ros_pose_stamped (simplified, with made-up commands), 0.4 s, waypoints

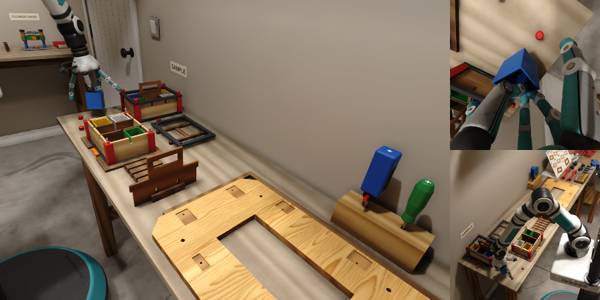R 515 152 99, 14 -10 -98, 60 80 0, 0, tips 0 -5 144, 90 -29 145, 6 7 147, -5 6 148, -100 -33 140. Base. Camera 19 -942 484, 68 53 -51, 64 -77 7
pose: {position: {x: 0.5147, y: 0.1521, z: 0.0991}, orientation: {x: 0.312, y: 0.946, z: -0.027, w: 0.083}}
gripper: {position: 0.0000}
thumb: {thumb_x: 0.0000, thumb_y: -0.0055, thumb_z: 0.1443}
index: {index_x: 0.0905, index_y: -0.0290, index_z: 0.1450}
middle: {middle_x: 0.0056, middle_y: 0.0068, middle_z: 0.1470}
ring: {ring_x: -0.0053, ring_y: 0.0064, ring_z: 0.1477}
little: {little_x: -0.0998, little_y: -0.0328, little_z: 0.1400}
base: {forward: 0.0000, left: 0.0000, turn_left: 0.000}

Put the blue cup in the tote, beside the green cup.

pose: {position: {x: 0.5087, y: 0.1362, z: 0.1565}, orientation: {x: 0.391, y: 0.917, z: -0.018, w: 0.079}}
gripper: {position: 0.0249}
thumb: {thumb_x: 0.0000, thumb_y: 0.0201, thumb_z: 0.1245}
index: {index_x: 0.0904, index_y: -0.0289, index_z: 0.1451}
middle: {middle_x: -0.0112, middle_y: -0.0159, middle_z: 0.1248}
ring: {ring_x: 0.0130, ring_y: -0.0185, ring_z: 0.1232}
little: {little_x: -0.0993, little_y: -0.0324, little_z: 0.1408}
